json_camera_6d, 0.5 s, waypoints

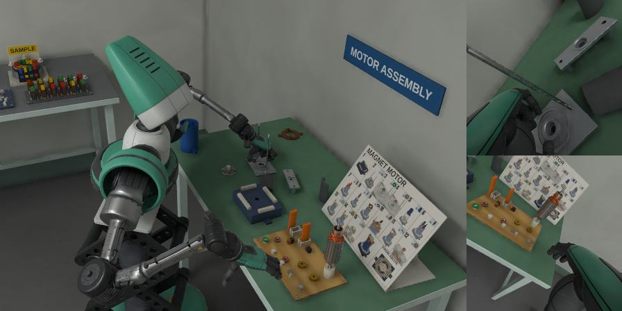R 44 326 1329, -2 84 55, 94 -18 31, 96, tips 16 -23 118, 21 116 118, 4 117 119, -12 117 116, -28 113 96. L 116 28 2066, -5 77 64, -98 7 -16, 28, tips 16 -17 107, 16 -77 108, 6 -44 74, -10 -40 66, -22 -39 60. Base. Camera 1161, 3 -84 -54
{"right": {"position": [0.044, 0.326, 1.329], "rotation": [-0.353, -0.520, 0.778, 0.935, -0.175, 0.308], "gripper": 0.096, "thumb": [0.016, -0.023, 0.118], "index": [0.021, 0.116, 0.118], "middle": [0.004, 0.117, 0.119], "ring": [-0.012, 0.117, 0.116], "little": [-0.028, 0.113, 0.096]}, "left": {"position": [0.116, 0.028, 2.066], "rotation": [0.167, 0.634, -0.755, -0.985, 0.067, -0.161], "gripper": 0.028, "thumb": [0.016, -0.017, 0.107], "index": [0.016, -0.077, 0.108], "middle": [0.006, -0.044, 0.074], "ring": [-0.010, -0.040, 0.066], "little": [-0.022, -0.039, 0.060]}, "base": [0.000, 0.000, 0.000]}

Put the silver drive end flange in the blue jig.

{"right": {"position": [0.044, 0.326, 1.329], "rotation": [-0.353, -0.520, 0.778, 0.935, -0.175, 0.308], "gripper": 0.096, "thumb": [0.015, -0.023, 0.118], "index": [0.021, 0.116, 0.118], "middle": [0.004, 0.117, 0.119], "ring": [-0.012, 0.117, 0.115], "little": [-0.029, 0.114, 0.096]}, "left": {"position": [0.116, 0.041, 2.075], "rotation": [0.168, 0.634, -0.755, -0.984, 0.069, -0.162], "gripper": 0.028, "thumb": [0.016, -0.017, 0.107], "index": [0.016, -0.077, 0.108], "middle": [0.006, -0.044, 0.075], "ring": [-0.010, -0.040, 0.066], "little": [-0.022, -0.039, 0.060]}, "base": [0.000, 0.000, 0.000]}
